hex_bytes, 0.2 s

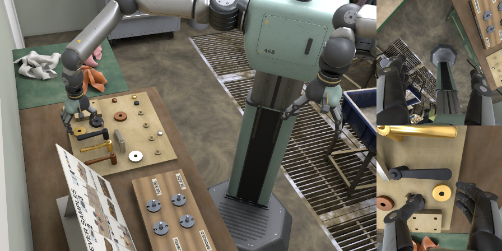R -357 1086 1148, 0 100 0, -89 0 -46, 68, tips 0 -44 145, 23 42 147, 0 42 147, -23 42 147. L 401 732 830, 0 100 0, -95 0 31, 126, tips 0 76 145, 23 -74 147, 0 -74 147, -23 -74 147. Base. Camera 1160, 4 68 73, 100 -6 0

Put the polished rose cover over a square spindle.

74D84B8738037F983475D800800800800800800800800800800800800800800800800800800000800800800800800800800800800800800800800800800
